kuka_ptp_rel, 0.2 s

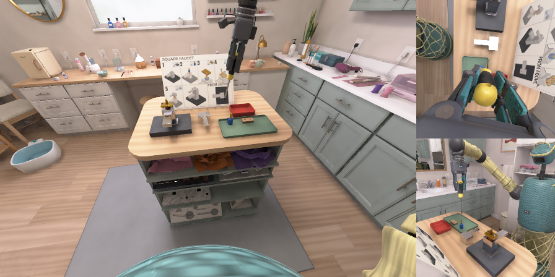R joints 140 30 55 85 135 83 -42, 770 -159 295, 6 16 -99, 99 -12 4, 31. Torso joints 502. Base. Camera 133 -36 462, 76 -2 -65, -4 -100 -2

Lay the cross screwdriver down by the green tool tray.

PTP_REL {A1 1.38, A2 4.20, A3 -2.32, A4 2.21, A5 -1.06, A6 -1.42, A7 4.88}
GRIP(0.0)
